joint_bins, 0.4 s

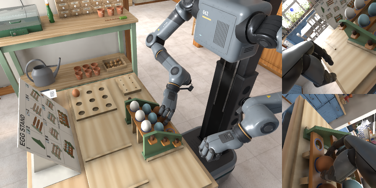R joints 34 29 -81 111 -10 -61 41, 437 96 85, 39 -9 -92, 55 82 16, 23, tips 16 19 124, 26 72 125, 6 44 63, -14 42 56. L joints -41 73 13 130 60 -33 7, 431 389 154, 13 -4 -99, -94 32 -13, 10, tips 17 -27 123, 25 -64 125, 6 -44 75, -13 -40 66. Torso joints 740. Base. Camera 840 681 812, -34 -69 -63, -89 45 -2

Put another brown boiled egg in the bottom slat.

128 128 128 127 128 128 128 62 127 118 130 129 137 130 128 128 128 128 128 128 128 128 128 128 128 128 128 26 128 128 128 128 128 128 128 128 128 128 128 128 128 128 128 128
